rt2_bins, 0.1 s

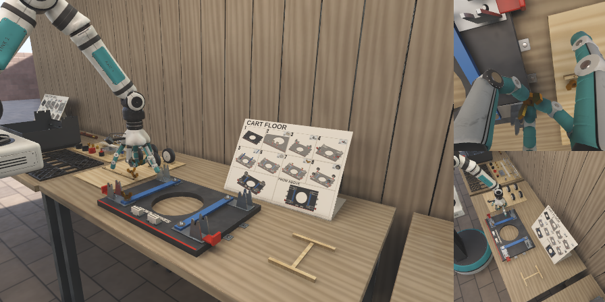R 486 -100 95, 0 1 -100, 92 40 0, 13, tips 0 -14 131, 89 -29 145, 9 11 131, -8 12 131, -99 -33 140. Base. Camera -150 -1007 464, 77 57 -28, 60 -80 1

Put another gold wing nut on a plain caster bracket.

0 142 109 129 128 128 118 255 128 128 128 128 128 128 128 128 128 128 128 128 128 128 128 128 128 128
